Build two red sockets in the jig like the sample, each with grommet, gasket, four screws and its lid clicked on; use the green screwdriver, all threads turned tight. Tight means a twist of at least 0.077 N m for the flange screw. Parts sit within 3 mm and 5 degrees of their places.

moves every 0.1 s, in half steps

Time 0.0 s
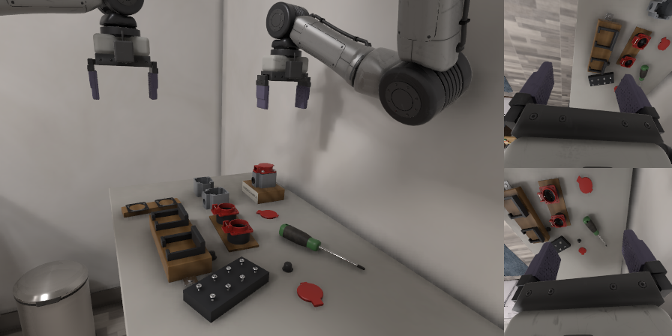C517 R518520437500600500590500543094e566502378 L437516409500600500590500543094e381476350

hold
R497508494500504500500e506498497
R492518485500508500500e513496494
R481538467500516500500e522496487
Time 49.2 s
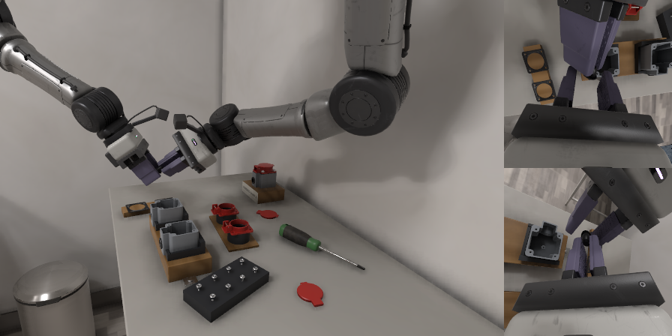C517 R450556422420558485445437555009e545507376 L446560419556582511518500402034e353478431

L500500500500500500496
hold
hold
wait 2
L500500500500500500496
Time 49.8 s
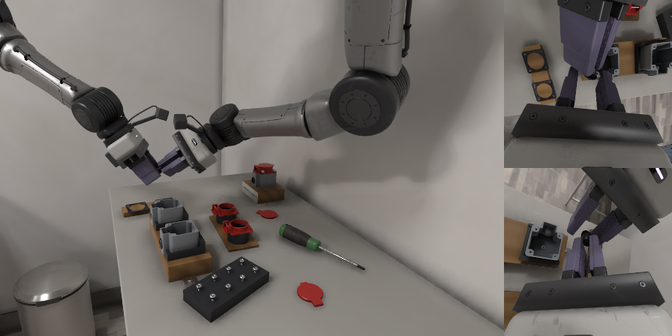C517 R450556422420558485445437555009e545507376 L446560419556582511518500402026e353478431

hold
L500500500500500500496
hold
L500500500500500500496
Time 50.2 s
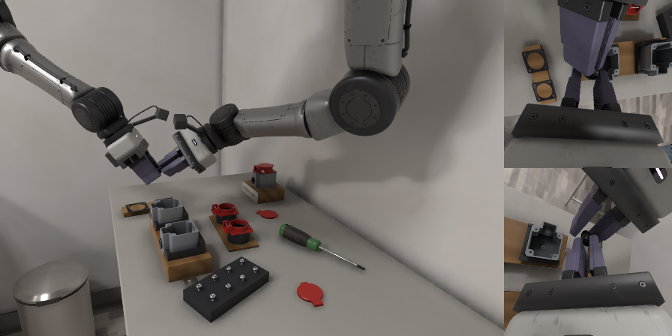C517 R450556422420558485445437555009e545507376 L446560419556582511518500402022e353478431

hold
L500500500500500500496
hold
L500500500500500500496
hold
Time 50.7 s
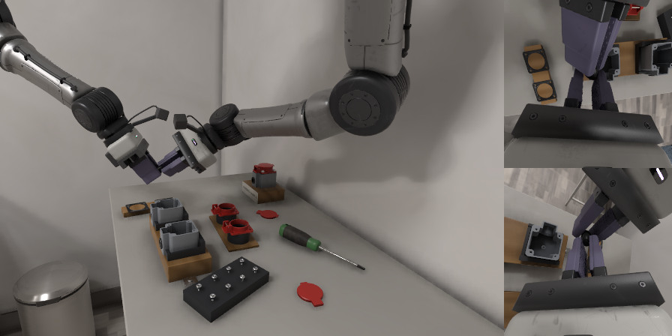C517 R450556422420558485445437555009e545507376 L446560419556582511518501402017e353478431

L500500498500500500506
hold
L502500498500500498506
hold
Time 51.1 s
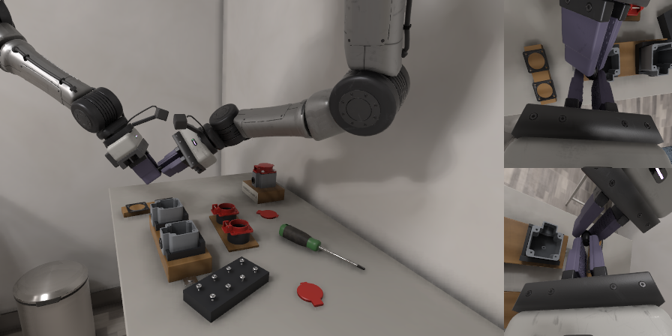C517 R450556422420558485445438555009e545507376 L446560419556582512519501402016e353479430

hold
L500500500498502500500
L500500500498502500506
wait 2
R500498500500500500521
hold
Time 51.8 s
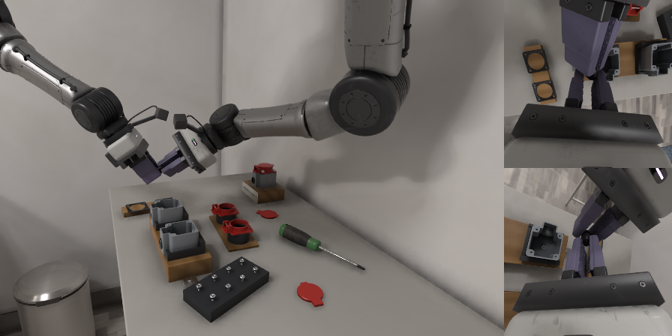C517 R450556422420558485445438556010e545507376 L446560419557582511518500402016e353478430

hold
hold
L500500502500500500506
L500500500
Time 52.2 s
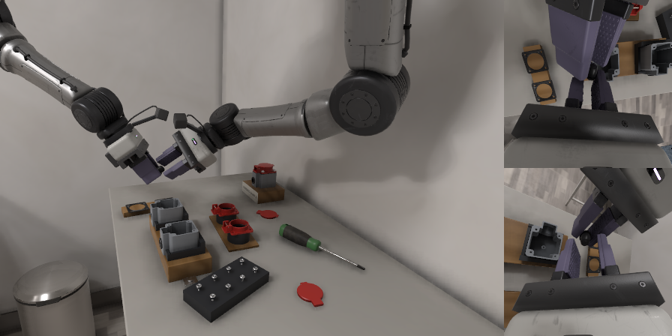C517 R450556422420558485445438555031e545507376 L446560419557582510518500402016e353478431

hold
hold
R502500500 L498500500
R506496501 L492504499
R513492506 L483508494499498504500
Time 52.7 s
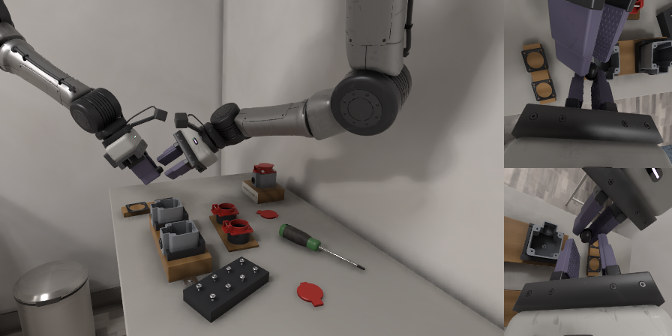C517 R451556422420558485445438555031e546506376 L445561419556582511518500402015e353478430

R520488511 L478514487496496511500
R524488525 L476520477491492522500e514504510
R523494543 L478524463486484539500
R519502560 L481528454481478551500
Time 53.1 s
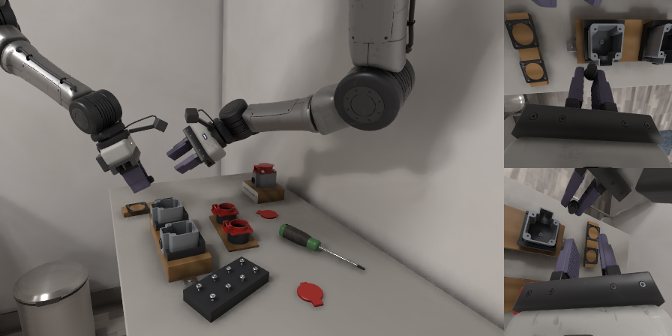C517 R456554429420558485445438555031e548505378 L440565413538592508527497404015e355479431

R512510569 L486532448481476560500
R505512560 L491536453484478557500
R503510546 L494540462488482544500
R502506526 L496546476494488527500
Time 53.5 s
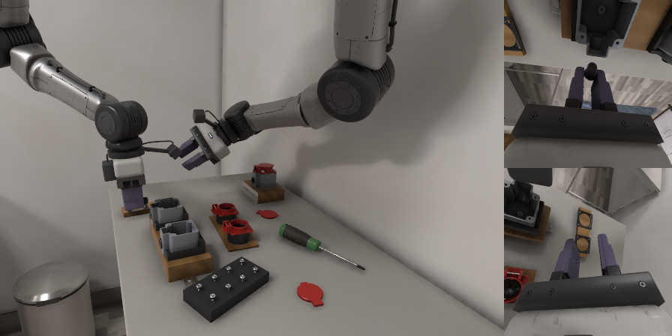C517 R457556440420557485445438555031e542503386 L439573404503600501542499409015e368489431

R500502510 L499548490e531524493
L500542498499498504500
L500528502
L500516500
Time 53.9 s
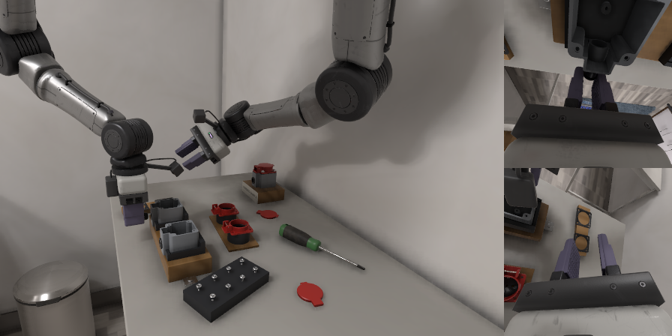C517 R457556441420558485445438555031e542503387 L439580404500600500543500410017e373493430

L500506498500500498506
R500502500
L500500500500500500506
hold
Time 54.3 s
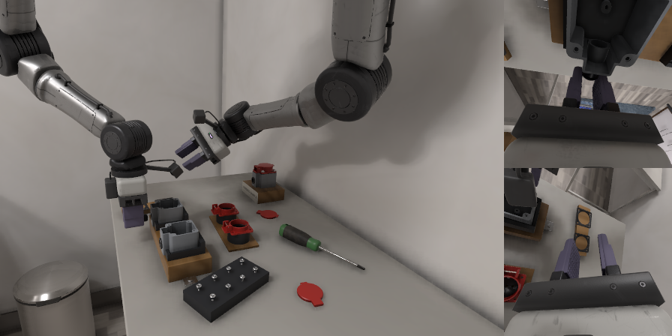C517 R457556441420558485445438555031e542503387 L438581403500600500543500410020e373494429

hold
L500498500500500500506
hold
L500500502
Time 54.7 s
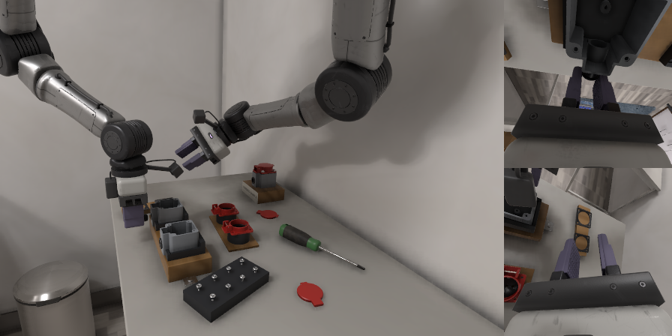C517 R457556441420558485445438555031e542503387 L438581403500600500543500410020e373494429

hold
hold
L504498499498500502500
L506498501497500507500
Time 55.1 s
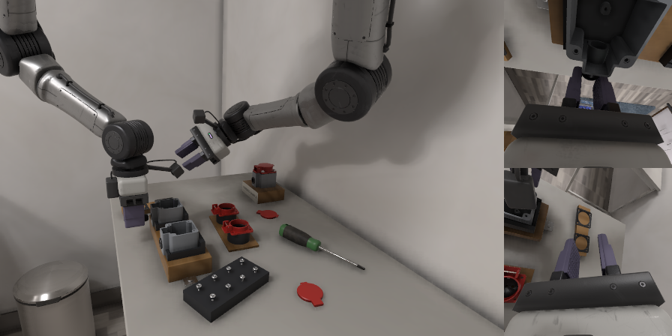C517 R457556441420558485445438555031e542503387 L439581403499600500543500410021e373494430

L509498503497498507500
L509498505499498504500
L511500504
L511500504
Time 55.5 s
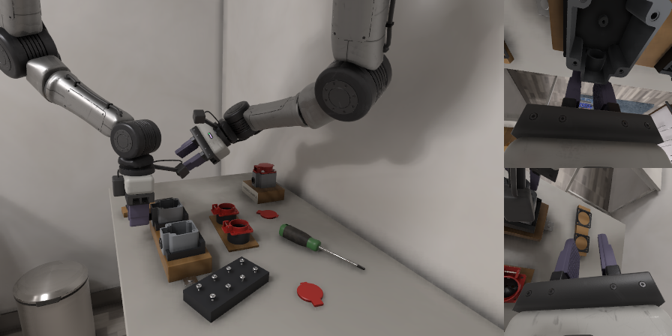C517 R457556441420558485445438555031e542503387 L441581405496600498544500410021e376494430

L511500504
L507500503
L505500503
hold
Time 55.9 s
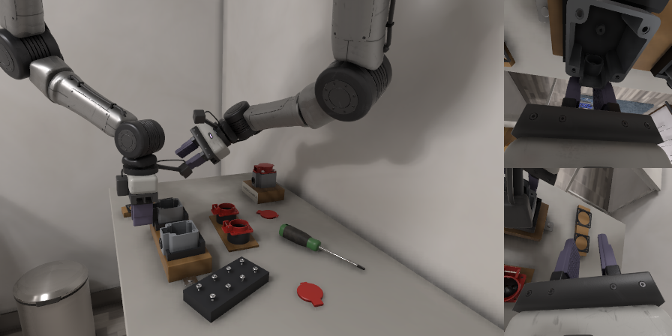C517 R457556441420558485445438555031e542503387 L442581405496600498544500410021e377495431

hold
hold
L500500500500500500510
L500500500500500500508
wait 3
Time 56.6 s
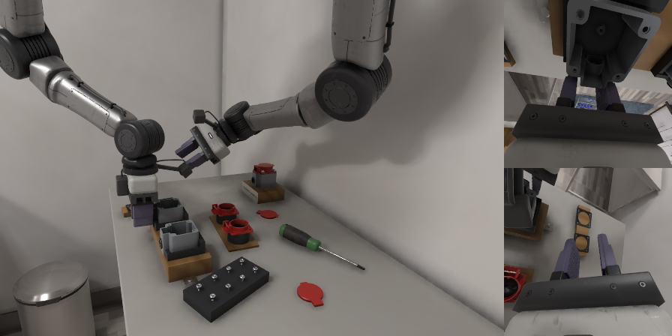C517 R457556441420558485445438555031e542503387 L442581405496600498544500410030e377495431

hold
L496502499502500498500
L489504496503502493500
L487504492503502493500
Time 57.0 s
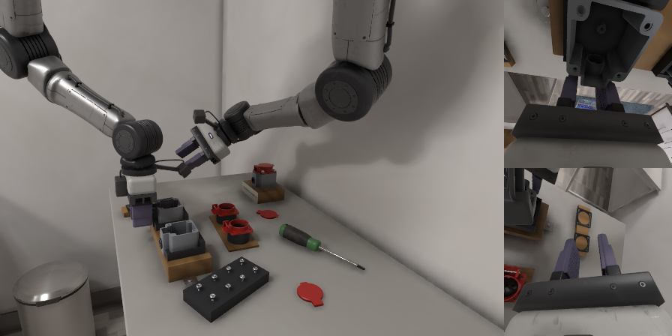C517 R457556441420558485445438555031e542503387 L441581405498600499543500410029e376494430

hold
L500500498
hold
L498500500500500500485
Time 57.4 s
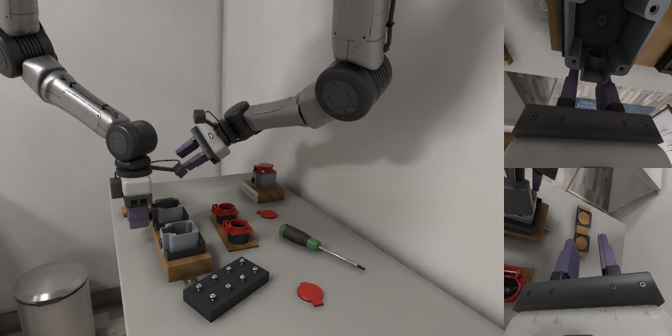C517 R457556441420558485445438555031e542503387 L441581404500600500543500410029e374494430

hold
hold
hold
hold
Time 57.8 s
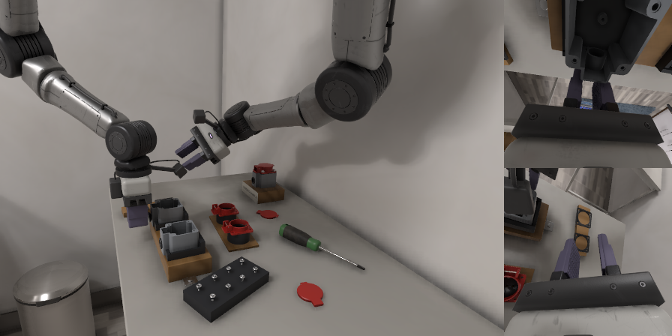C517 R457556441420558485445438555031e542503387 L440581404500600500543500410014e374494430

hold
L504500501
L509500503
L511500506
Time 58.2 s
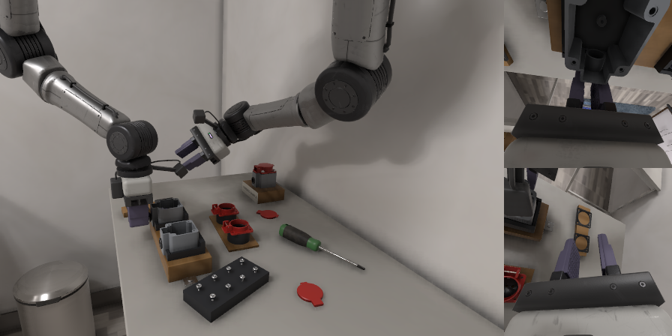C517 R457556441420558485445438555031e542503387 L441581404500600500543500410014e375494430

L513500508
L515500508
L522500509
L526500512
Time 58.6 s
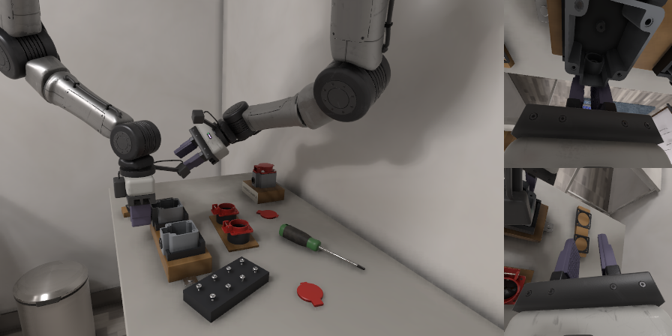C517 R456556441419557485445437555031e542503387 L442581405499600500543500410014e376495430

L531500516
L533500515
L533500515
hold
hold
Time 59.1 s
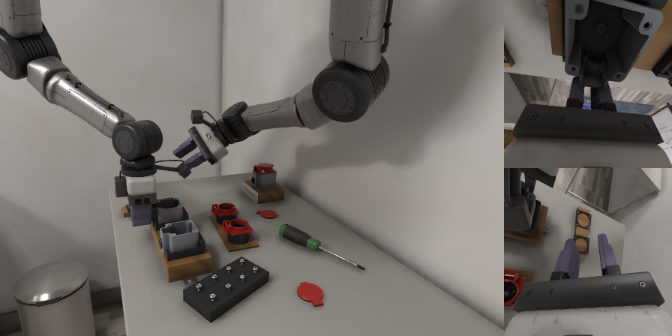C517 R456557441419557485445437555031e542503387 L442581405498600499543500410014e377495430

R524496511 L526500512
R541496520 L518498509
R568494536 L507486503
R584492548 L494470501501502496500
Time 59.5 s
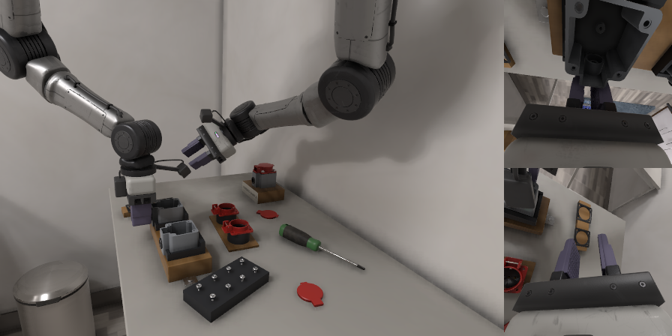C517 R463556444420557485445438555031e544502388 L442580405499600500543500410014e376495430

R589494551 L487454508501512496500e475472522
R575500543 L477448524500526500540
R551506529 L478460554500548500540
R531508518 L480482580500568500540
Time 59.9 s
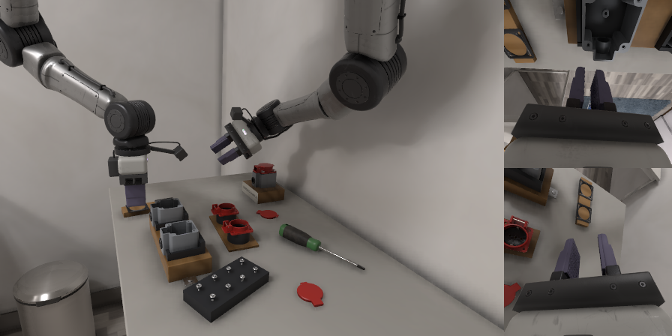C517 R478555453419557485445437555031e549498392 L439572408500600500531500405014e371487437

R513506508 L481508600500584500540
L478528610500592500540e525444571
L479540614500596500536
L479542614500596500500
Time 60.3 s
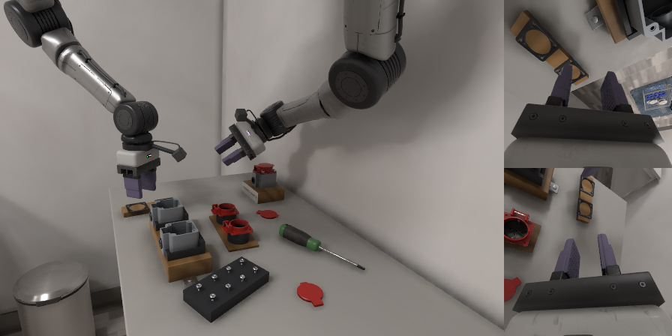C517 R480556454420558485445437555031e549498392 L434575432500600500462500408049e375476452

L480542606500590500500
L480536596500582500500e533480529
L486526571500562500500e518494511
L490518542500540500500e506504499
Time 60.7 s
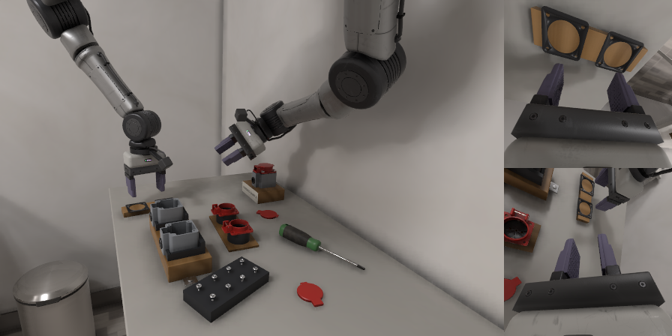C517 R480556454420558485445438555031e548498392 L430583452500600500418500443067e382471458

L497508519500520500500e502504498
hold
L500500500
hold
hold
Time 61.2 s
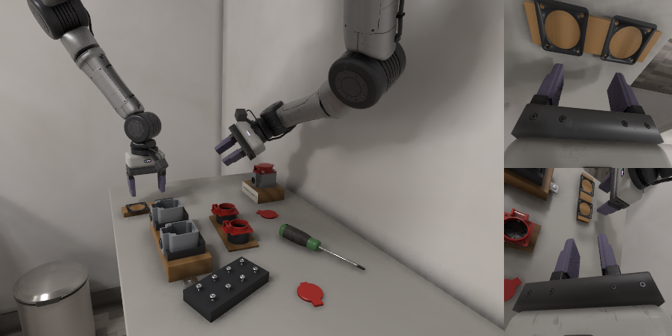C517 R480556454420558485445438555031e548498392 L430584455500600500413500450067e382471458

L500500500
L500506500500500500503
L498518498
L499526496
L500526498
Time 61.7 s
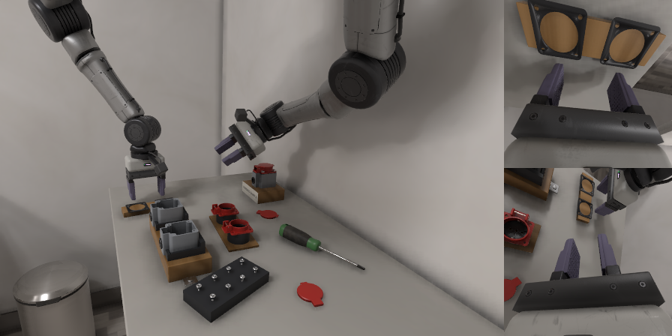C517 R480556454420558485445438555031e548498392 L429587454500600500413500450070e383473457

L502518500
L502508498
L501502496
L503500493
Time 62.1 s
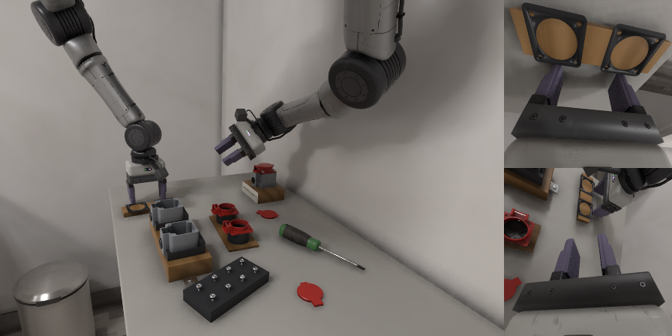C517 R480556454420558485445438555031e548498393 L430590454500600500413500450070e385475456

L505500491
L505500493
L503500495
hold
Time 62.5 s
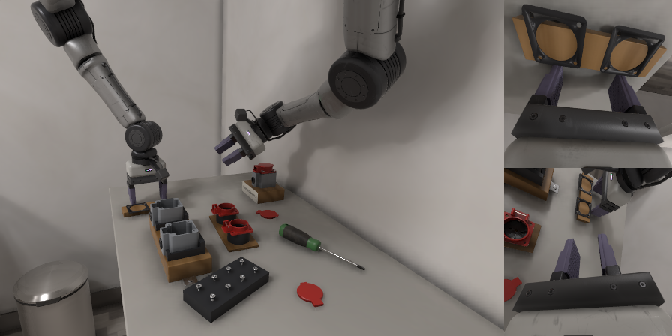C517 R480556454420558485445438555031e548498392 L430590453500600500413500450070e385476456

hold
hold
L502490498
L505480495500500500489
L524474484
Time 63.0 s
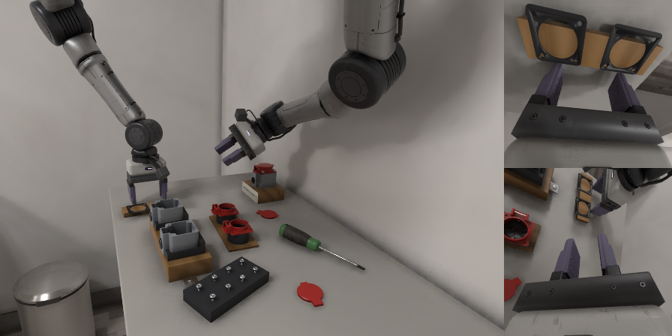C517 R480556454420558485445438555031e548498392 L431588452500600500413500450070e384475456

L546472471
L570480455
L577490448
L562500454
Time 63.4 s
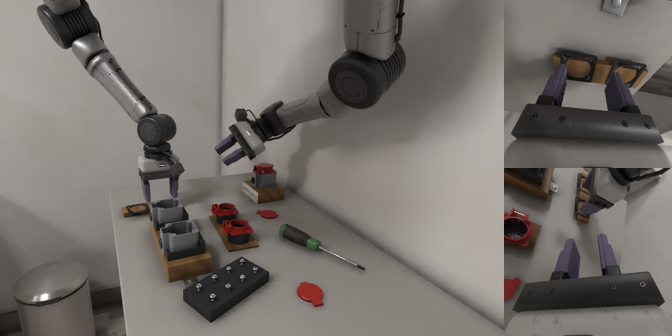C517 R480556454420558485445438555031e548498392 L441584445500600500413500450059e389477456

L540502470
L518502487
L508500497
hold
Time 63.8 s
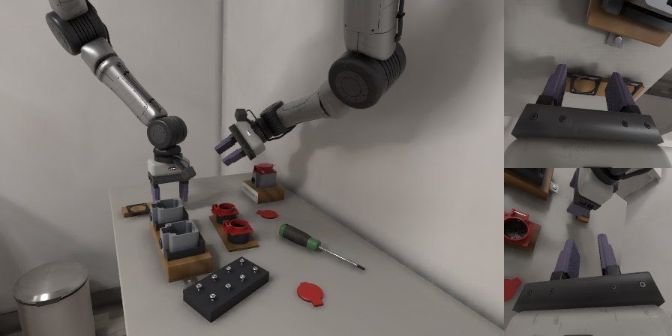C517 R480556454420558485445438555031e548498392 L449584440500600500413500450059e393480455

hold
hold
hold
L500514498
L502528498
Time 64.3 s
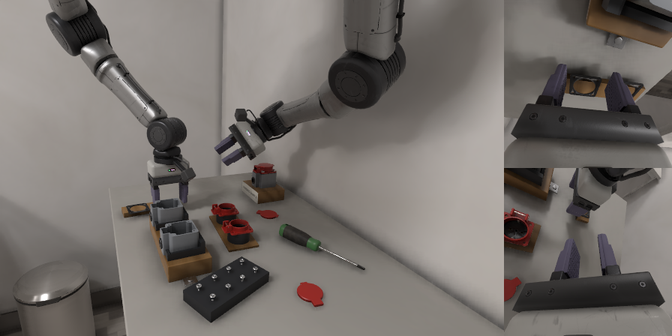C517 R480556454420558485445438555031e548498392 L449586440500600500413500450059e393480455

L503528495e519514493
L502520498
hold
hold
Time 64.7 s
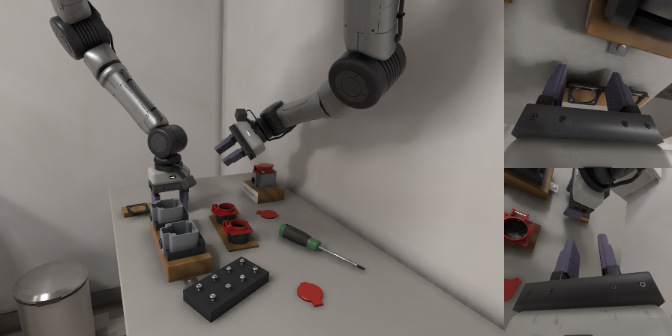C517 R480556454420558485445438555031e548498392 L449589439500600500413500450059e396482454

L500500500
L500500500500500502465
hold
hold
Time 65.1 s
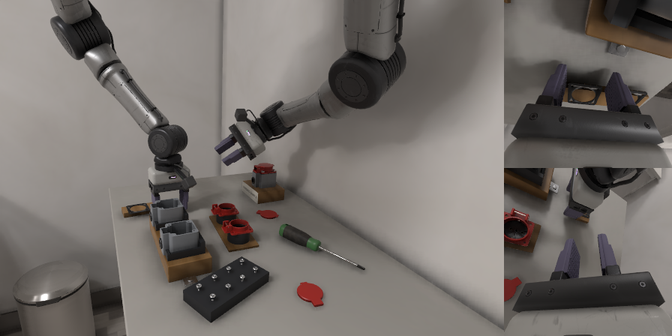C517 R480556454420558485445438555031e548498392 L449589439499600500413499450058e396482454

hold
hold
hold
hold
